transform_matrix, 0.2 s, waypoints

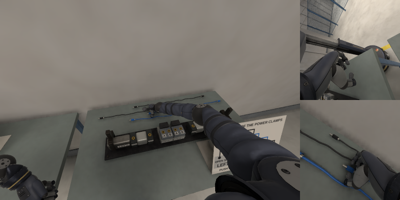R 679 -180 -3, 1 14 -99, 100 -5 0, 16, tips 17 25 106, 17 68 107, 6 44 74, -10 40 66, -21 39 60. L 272 341 150, 11 -36 -92, 96 29 0, 16, tips 17 -25 107, 17 -68 107, 6 -44 75, -9 -40 66, -21 -39 60. Base. Camera 127 -21 745, 68 -19 -71, -27 -96 0
right matrix: 0.049 0.999 0.008 0.679 0.989 -0.050 0.141 -0.180 0.141 0.001 -0.990 -0.003; gripper: 0.016; thumb: 0.017 0.025 0.106; index: 0.017 0.068 0.107; middle: 0.006 0.044 0.074; ring: -0.010 0.040 0.066; little: -0.021 0.039 0.060
left matrix: -0.267 0.957 0.113 0.272 0.885 0.290 -0.364 0.341 -0.381 0.003 -0.925 0.150; gripper: 0.016; thumb: 0.017 -0.025 0.107; index: 0.017 -0.068 0.107; middle: 0.006 -0.044 0.075; ring: -0.009 -0.040 0.066; little: -0.021 -0.039 0.060
base: 0.000 0.000 0.000

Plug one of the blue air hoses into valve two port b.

right matrix: 0.050 0.999 0.004 0.679 0.989 -0.050 0.141 -0.180 0.141 -0.004 -0.990 -0.005; gripper: 0.011; thumb: 0.017 0.030 0.106; index: 0.017 0.064 0.108; ring: -0.010 0.040 0.065; little: -0.021 0.038 0.059
left matrix: -0.268 0.957 0.112 0.273 0.885 0.290 -0.364 0.341 -0.381 0.002 -0.925 0.149; thumb: 0.018 -0.024 0.107
